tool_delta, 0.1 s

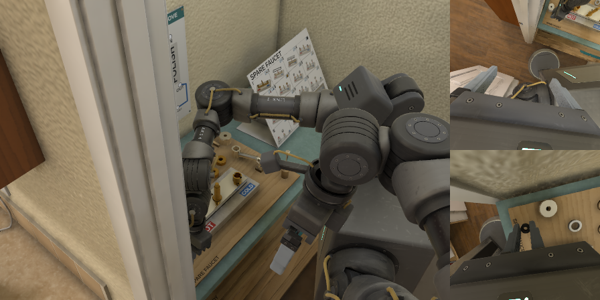R -112 1047 659, -17 96 -21, -77 0 63, 19. L 109 576 399, -21 98 3, 55 10 83, 110. Base. Camera 1129, 0 69 72, 100 0 0

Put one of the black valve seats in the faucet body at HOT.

R465527466500500500492 L501501500500500500500 B500500500
